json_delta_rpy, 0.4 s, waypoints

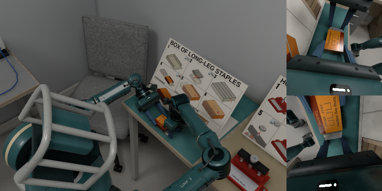R 529 -70 13, 2 3 -100, 98 -18 2, 39. L 549 25 18, -18 -81 -56, -98 21 1, 56. Base. Camera -170 -417 1076, 55 41 -73, 60 -80 0

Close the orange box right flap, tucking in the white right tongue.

{"right": {"position": {"x": -0.4, "y": 6.2, "z": 4.4}, "rotation": {"roll": -1.6, "pitch": -8.0, "yaw": 0.5}}, "left": {"position": {"x": 0.2, "y": 0.1, "z": 0.1}, "grip": 0.44}, "base": {"forward": 0.2, "left": -0.2, "turn_left": 0.0}}
